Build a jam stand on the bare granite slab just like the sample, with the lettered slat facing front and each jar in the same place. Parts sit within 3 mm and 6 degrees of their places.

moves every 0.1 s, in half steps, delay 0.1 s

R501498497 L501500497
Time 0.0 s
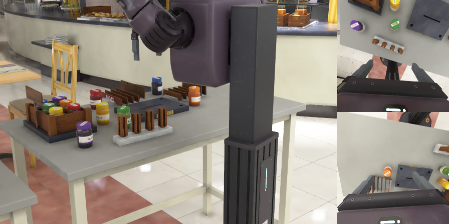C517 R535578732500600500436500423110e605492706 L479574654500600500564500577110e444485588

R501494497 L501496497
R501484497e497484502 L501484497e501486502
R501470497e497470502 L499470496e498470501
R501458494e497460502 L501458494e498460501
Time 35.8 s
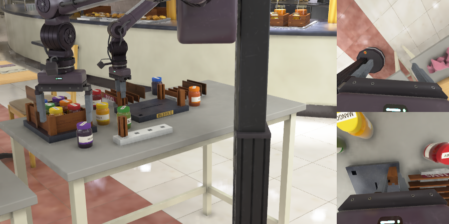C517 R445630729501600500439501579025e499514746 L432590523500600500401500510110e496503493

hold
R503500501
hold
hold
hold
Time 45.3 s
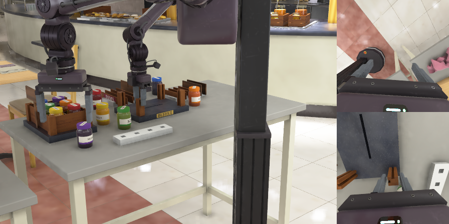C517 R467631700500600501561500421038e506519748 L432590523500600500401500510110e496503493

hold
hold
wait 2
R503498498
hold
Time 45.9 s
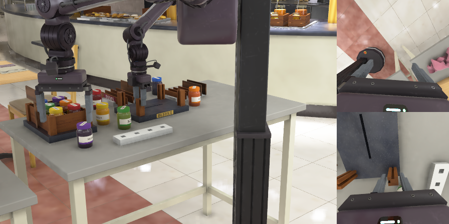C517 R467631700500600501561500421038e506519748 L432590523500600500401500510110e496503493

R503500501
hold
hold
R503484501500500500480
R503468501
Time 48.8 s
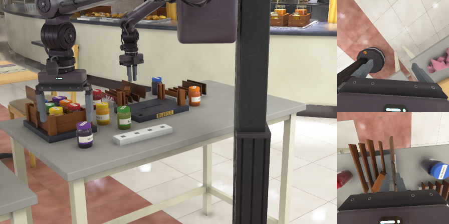C517 R453625786500600500580500560017e505517748 L432590523500600500401500510110e496502493

hold
hold
hold
hold
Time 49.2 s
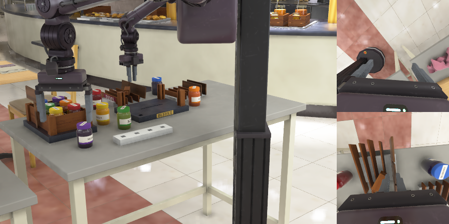C517 R453626786500600500580500560017e505517748 L432590523500600500401500510110e496502493

hold
hold
hold
hold
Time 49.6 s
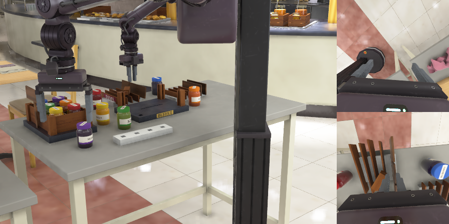C517 R453626786500600500580500560017e505517748 L432590523500600500401500510110e496502493

hold
hold
hold
hold
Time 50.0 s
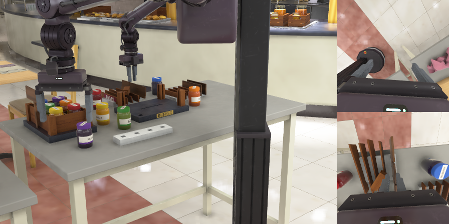C517 R453626786500600500580500560017e505517748 L432590523500600500401500510110e496502493

hold
hold
hold
hold
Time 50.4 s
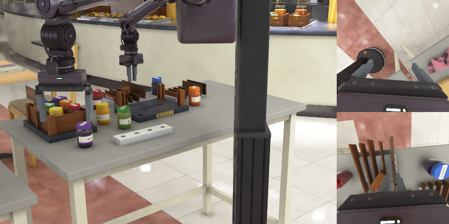C517 R453626786500600500580500560017e505517748 L432590523500600500401500510110e496502493

hold
hold
hold
hold
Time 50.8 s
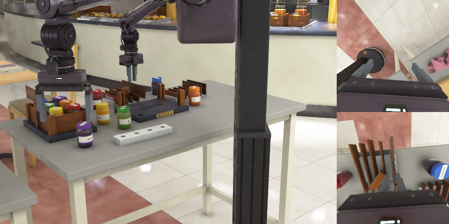C517 R453626786500600500580500560017e505517748 L432590523500600500401500510110e496502493

hold
hold
hold
hold
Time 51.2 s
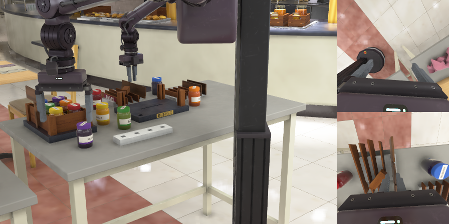C517 R453626786500600500580500560017e505517748 L432590523500600500401500510110e496502493

hold
hold
hold
hold
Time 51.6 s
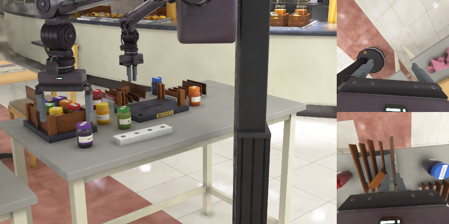C517 R453626786500600500580500560017e505517748 L432590523500600500401500510110e496502493

hold
hold
hold
hold
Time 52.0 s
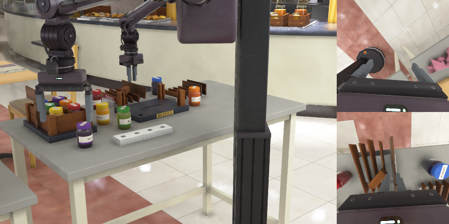C517 R453626786500600500580500560017e505517748 L432590523500600500401500510110e496502493

hold
hold
hold
hold
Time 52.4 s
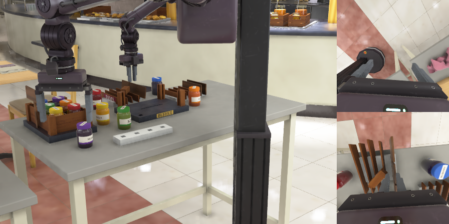C517 R453626786500600500580500560017e505517748 L432590523500600500401500510110e496502493

hold
hold
hold
hold
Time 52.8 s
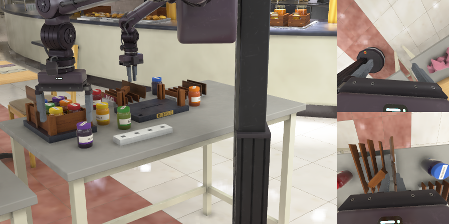C517 R453626786500600500580500560017e505517748 L432590523500600500401500510110e496502493

hold
hold
hold
hold
